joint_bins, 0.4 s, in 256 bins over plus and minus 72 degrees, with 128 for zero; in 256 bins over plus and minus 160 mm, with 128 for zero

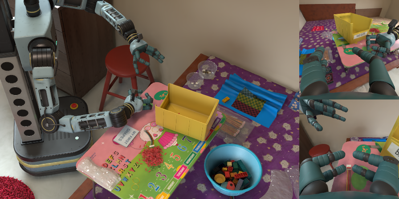R joints -6 33 26 102 100 -70 26, 497 -327 761, 64 72 -26, 75 -66 0, 14, tips 19 -15 109, 19 15 109, -19 15 109, -19 -15 109. L joints 67 11 -74 85 -117 29 -87, 540 -202 831, 36 -87 -34, -92 -39 0, 64, tips 19 14 131, 19 -66 131, -19 -66 131, -19 67 131. Torso joints 483. Camera 275 -1676 2259, 12 66 -75, 98 -18 0

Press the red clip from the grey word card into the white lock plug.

128 128 128 128 128 128 128 31 128 128 128 128 128 128 128 128 128 128 128 128 128 133 129 133 129 129 129 147 128 128 128 128 128 128 128 128 128 128 128 128 128
